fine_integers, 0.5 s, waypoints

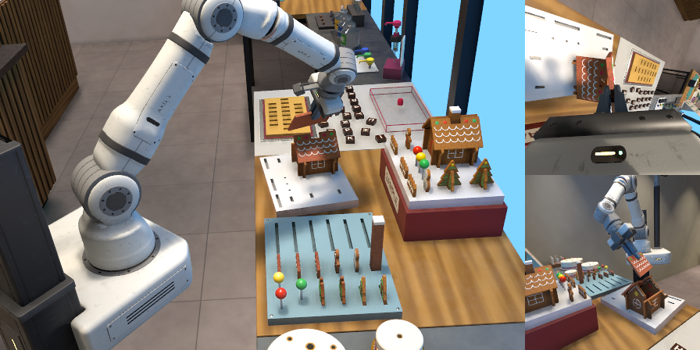R 684 -67 198, 27 53 -80, 36 72 60, 6. Base. Camera -429 -853 874, 63 56 -54, 64 -77 -6
68359,-6667,19802,6593,27754,9174,623,0,0,0

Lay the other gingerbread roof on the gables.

72180,-3511,15310,9360,25145,10259,20,-6,0,0
